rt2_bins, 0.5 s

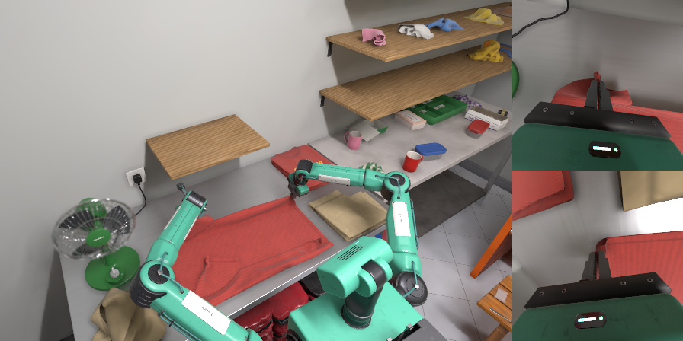R 721 -257 920, 29 0 -96, -96 0 -29, 6. L 777 248 992, 61 0 -79, -1 -100 0, 3. Base. Camera -213 467 1974, 69 -38 -61, -48 -88 1

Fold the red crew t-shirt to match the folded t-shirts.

0 116 128 131 128 116 128 238 92 128 141 128 121 127 252 128 128 128
